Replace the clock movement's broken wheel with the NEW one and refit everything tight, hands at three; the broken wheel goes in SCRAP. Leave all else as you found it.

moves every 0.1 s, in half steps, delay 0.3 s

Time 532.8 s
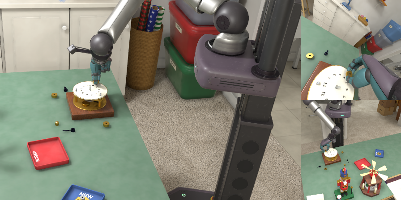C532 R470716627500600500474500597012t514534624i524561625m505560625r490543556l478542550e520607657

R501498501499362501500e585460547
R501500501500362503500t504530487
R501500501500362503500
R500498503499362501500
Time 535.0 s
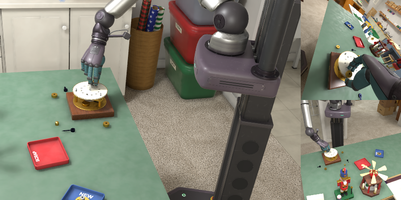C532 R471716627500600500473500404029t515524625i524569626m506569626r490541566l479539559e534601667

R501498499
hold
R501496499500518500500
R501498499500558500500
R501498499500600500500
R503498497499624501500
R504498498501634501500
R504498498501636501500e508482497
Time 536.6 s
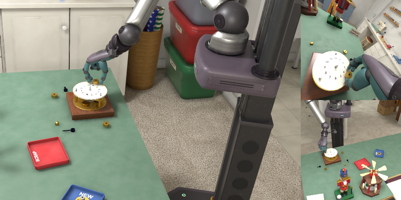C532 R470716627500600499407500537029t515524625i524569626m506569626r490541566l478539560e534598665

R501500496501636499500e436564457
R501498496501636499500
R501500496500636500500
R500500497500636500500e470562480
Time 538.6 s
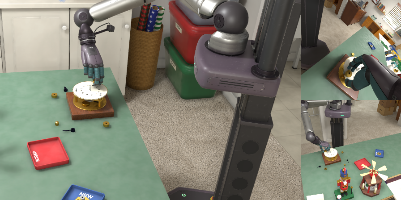C532 R470716628500600500531500405029t515524625i524569626m506569626r490541566l478539560e536630674

R506500497500618503500i500493500m500494500
R506498497500576503500t500505500i500493500m500494500
R506498497500536503500t501500500i500498500m500494500
Ri499499499m500494499
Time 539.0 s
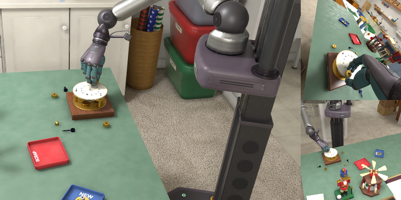C532 R470716628501600500444501417019t515529625i524563626m506564626r490541566l478539560e551615680

Rt502507498i499494498m500497498
Rt502514496i499491497m500496497r500500497l501501498
R504500498500482500500t502520494i498489497m500493496
R503498497500444500500m500492496r500500497l501501497
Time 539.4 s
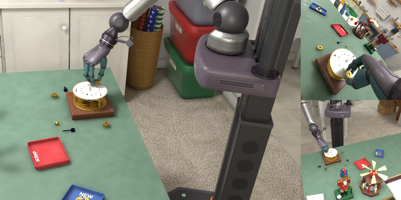C532 R470716627500600500426500433017t514528625i524561626m506560626r490541566l478539560e550608678

R501498499500402500500r500500497l501500497
R503498500500376500500t503516495m500493497
R503498500499364501500t503514496i499491497m499494497r500500497l500500498
R503498500500362500500t503515495i498489496m499493497r500500497l500500498
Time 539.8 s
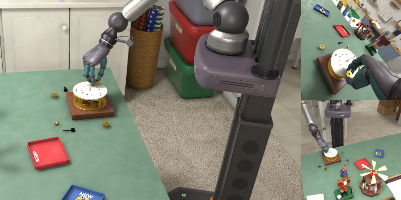C532 R470716627500600500433500426014t513531624i524560626m506560625r490541563l479540557e551613680

R503498500500360500500t502512497i498491497m500495498l500500498
R501498501501362499500i498491497m500495498r500501497l500501498
R501498501501362499500t501513497i498490497l500501498
R500498500501362499500t501515495i498489496m500493497
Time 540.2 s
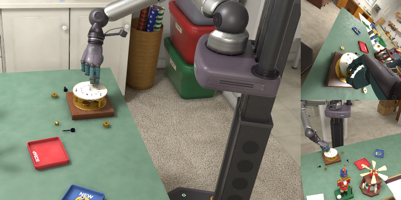C532 R470716627499600500513500401014t514531624i524561626m506560625r490540559l479540554e539632676

R500498500501360499500t501517495i498487496r500501499l500501499
R500498500501360499500m500492497l500501499
R500498500503362500500r499501499
R500498503501362501500t501516495m499492496r499501499
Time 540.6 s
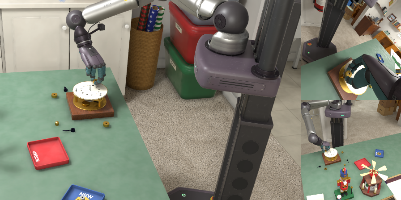C532 R470716627499600499581500442014t515532624i524562626m506560625r490541557l478541552e522632663

R499498501501362501500
R499498501501360501500
R500500500501360501500e495454487
R500498500501360501500
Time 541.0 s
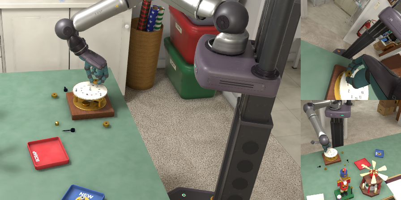C532 R470716627500600499600500509014t514532624i525562626m506561626r490542556l478542551e515628656

R500498500500360503500
R500498500500360503500
R500498500500360503500e536436523
R499498499499360501500t505516495m500491496
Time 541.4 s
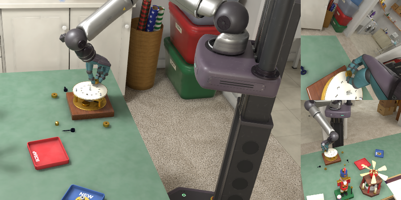C532 R471716627501600500553500585013t512533624i524561626m506561625r490543556l478542551e513618653

R500500497499360501500e559442542
R501498499499360501500t507517494i498490496
R503498497499360501500e579446550
R503498497499360501500
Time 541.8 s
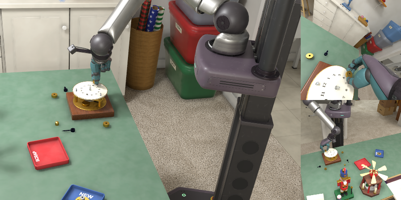C532 R470716627501600500474500597014t511531624i524559626m506560625r490543556l478542551e520607658

R504498496499360501500i499492497m500495498e585456544
R504498496499360501500
R504498496497358500500
R506498497497358500500
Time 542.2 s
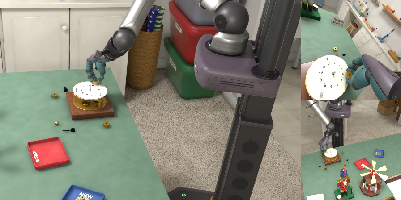C532 R470716628500600501412500547014t513529624i524558625m506558624r490543556l478542551e533599665

R506498497497358500500
R507498498499360499500e493514504
R506500500499360499500t501514497i499495499m500499500
R506500500499360499500t499503500i499498500e453538489
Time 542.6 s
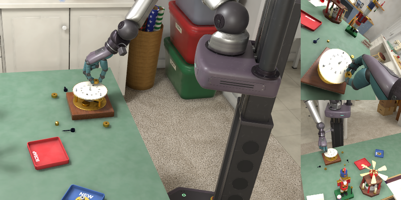C532 R470716627500600501406500467014t515528624i524558625m506557624r490543556l478542551e540594668

R507500501499374499500t498498500i500501500m500502500
R507500501500416497500t498495500i500502499m500504500
Rt499493499i500507499m500509500r500500501l500500501
R510498501500488497500t500495500i499508499m500509501r500500503l501498503
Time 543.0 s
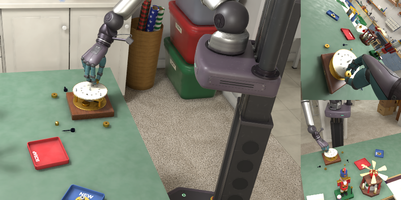C532 R469716627499600500460500408015t516529625i525560626m506557624r490543556l478542551e534600666

Rt500499500i499508499m500507501r500499504l501498505
Rt500502500i499503500m500504501r500498507l500499503
R504498498499500499500i499500500l500500502
Rr500499504l500500502
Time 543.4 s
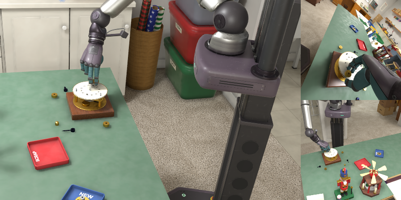C532 R470716627499600500486500401028t515523624i525567625m506565624r490542557l478541552e531602665

R504498498500514500500i500499500r500500502
R503498497500554500500r500500502
R503498497500598500500l501500502
R504498498500626500500
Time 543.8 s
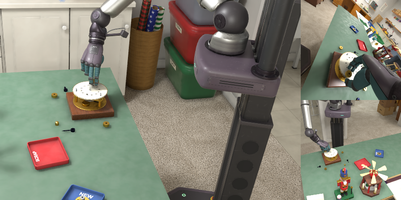C532 R470716627500600500486500401029t515524624i523570625m506568625r490540564l478540556e532602665

R506498500500636500500
R503498500500638500500l500500501
R501498499500640500500
R503498497500640500500e490512499
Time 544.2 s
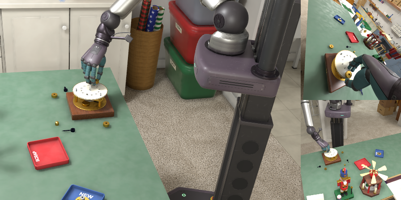C532 R470716627500600500445500417029t515525624i524569625m506568625r490540566l479540558e537597667

R504498498500638500500
R504500498500638500500e446540482
R504500498503638500500
R503500497503638500500e414552457
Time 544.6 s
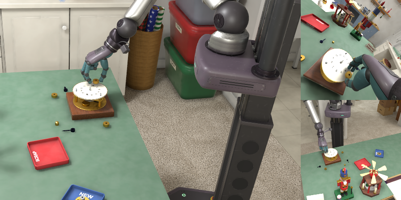C532 R470716627500600499401500484029t515525624i524569625m506568625r490540566l478540559e540594667

R503498497501638499500
R504500496501640499500
R501500496501640499500e428560451
R500500494501640499500
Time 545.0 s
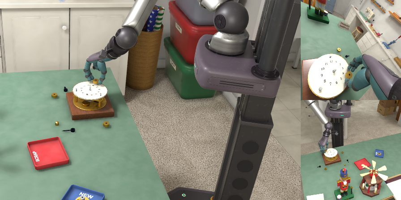C532 R470716627499600499421500561029t515525624i524569625m506568625r490540566l478540559e530601663

R501500496500638497500
R501498496499638499500e462564473
R501498499499638499500
R500500500500638500500
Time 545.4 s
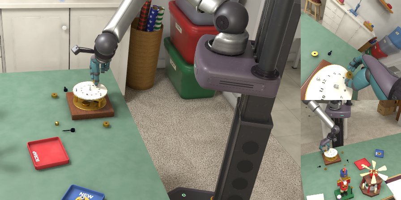C532 R470716627499600500491500600029t515525624i524569625m506568625r490540566l478540559e518611656

R501500501500638500500e497558506
R501500501500638500500
R501498501499638499500
R503498503499638499500
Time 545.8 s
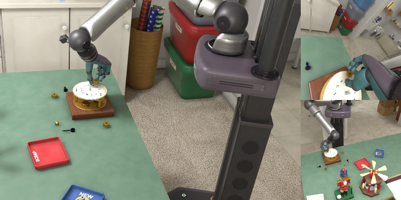C532 R470716627499600500574501567029t515525624i524569625m506568625r490540566l478540559e513623653

R501500501499636499500
R503500503500636500500
R503500503500638500500e576520571
R504498501500638500500
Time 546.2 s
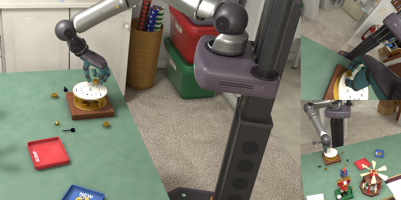C532 R470716627500600500600500501029t515525624i524569625m506568625r490540566l478540559e515629657

R503498500499638501500
R504498498499638501500
R503498500500638503500
R504498498500638503500
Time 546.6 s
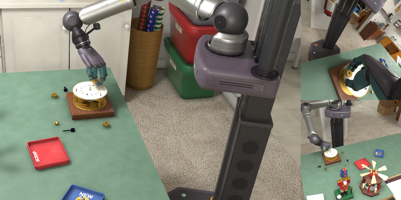C532 R470716628500600501569500428029t515525624i524569625m506568625r490540566l478540559e526632668

R504498498500638503500t500505500i500496500m500495500
R506500497499636501500
R504498496499624501500t500505500i500496500m500495500
R504498496500584503500t500504500i500496500m500495500
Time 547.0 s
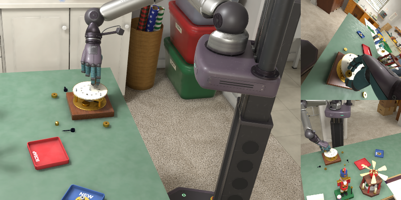C532 R470716628501600501495501400029t515525624i524569625m506568625r490540566l478540559e545629679

Rt500504500i500496500m500495500
Rt501499500i500496500m500495500
Ri500496500m500499499
Rt501503499i499500500m500498499
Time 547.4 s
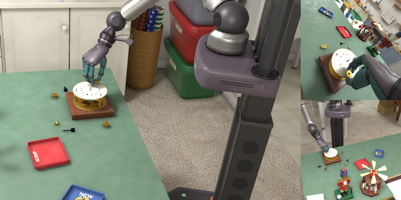C532 R470716628501600500429501429019t514529624i524564625m506562625r490540566l478540559e551612679

R504500498500490500500t501511498i499498499m500496498r500500499
R503500500500452500500t501516496i499495498m500492497r500500497l501500498
R503498500500410500500t501516496i499493498
R500498500500378500500t501513496i499495498r500500497l501501497
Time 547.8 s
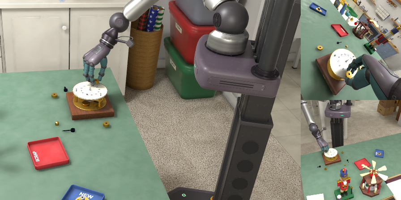C532 R470716627500600500426500433018t515528625i524561626m506561626r490540566l478540559e550609679

R500498500500366500500i499494498r500500497
R501498499500362500500t501514496i499493498m500491496l501500498
R501498499500362500500t500515495i499491497m500490496r500500497l500500498
R501498499500362500500t500516495l500500498
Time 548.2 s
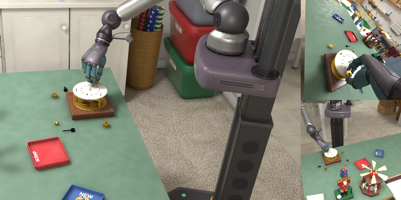C532 R470716627500600500459500409015t515531624i524562625m506560626r490540563l479540557e552625682

R501498499501362499500r500501497l500500498
R500498500501360499500r500501497l500501498
R500498500501360499500
R500498500501360499500
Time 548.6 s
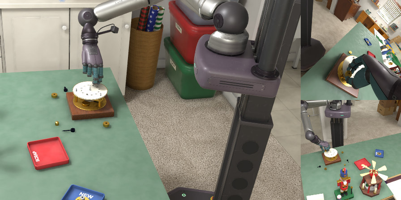C532 R470716627499600500538500408014t516532624i524561625m507560626r490540560l479540554e536633674

R500498500503362500500r500501499l500501498
R500498500503362500500
R499498501501362501500e466466460
R499498501501360501500m499489495r500501499
